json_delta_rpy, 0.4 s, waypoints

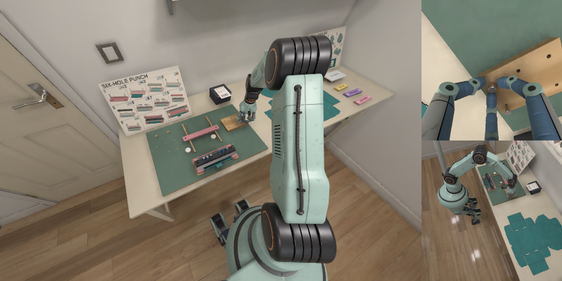R 472 -256 836, 1 0 -100, 87 50 1, 22, tips 0 -19 146, 16 9 146, -17 9 147. Base. Head -26 56. Camera 39 179 1469, 51 -25 -83, -44 -90 0

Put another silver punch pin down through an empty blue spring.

{"arm": {"position": {"x": 0.2, "y": -0.4, "z": 0.7}, "rotation": {"roll": 0.2, "pitch": 0.1, "yaw": 0.0}, "grip": 0.09, "thumb": {"thumb_x": 0.0, "thumb_y": 5.0, "thumb_z": 0.0}, "index": {"index_x": -4.0, "index_y": -2.0, "index_z": 0.0}, "middle": {"middle_x": 5.0, "middle_y": -2.0, "middle_z": 0.0}}, "base": {"forward": -0.1, "left": -0.2, "turn_left": 0.0}}
